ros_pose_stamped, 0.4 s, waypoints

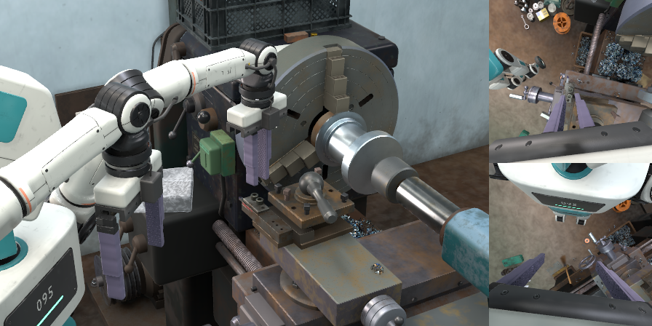R 303 28 383, 0 0 -100, 0 100 0, 128. L 341 505 280, 0 0 -100, 40 92 0, 23. Camera 785 -868 1113, -28 83 -49, 95 32 -1
right_pose: {position: {x: 0.3031, y: 0.0279, z: 0.3831}, orientation: {x: 0.000, y: 1.000, z: 0.000, w: 0.000}}
right_gripper: {position: 0.1280}
left_pose: {position: {x: 0.3410, y: 0.5054, z: 0.2804}, orientation: {x: 0.203, y: 0.979, z: 0.001, w: 0.002}}
left_gripper: {position: 0.0230}

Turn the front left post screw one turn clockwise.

right_pose: {position: {x: 0.3036, y: 0.0279, z: 0.3830}, orientation: {x: 0.000, y: 1.000, z: 0.000, w: 0.000}}
left_pose: {position: {x: 0.3669, y: 0.5078, z: 0.2917}, orientation: {x: -0.227, y: 0.974, z: 0.000, w: 0.000}}
left_gripper: {position: 0.0200}
